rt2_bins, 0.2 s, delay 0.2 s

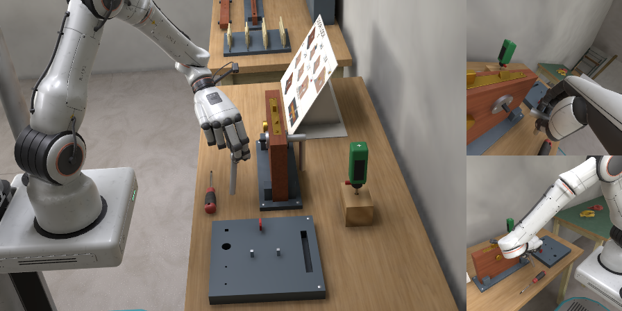R 452 262 155, 17 -23 -96, 34 -90 28, 15, tips 22 48 176, 34 85 178, 10 83 178, -14 60 80, -31 59 72. Base. Camera 504 -978 1021, -4 82 -57, 100 0 -8

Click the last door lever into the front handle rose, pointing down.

0 131 143 128 151 116 103 254 128 128 128 128 128 128 128 128 128 128 128 128 128 128 128 128 128 128
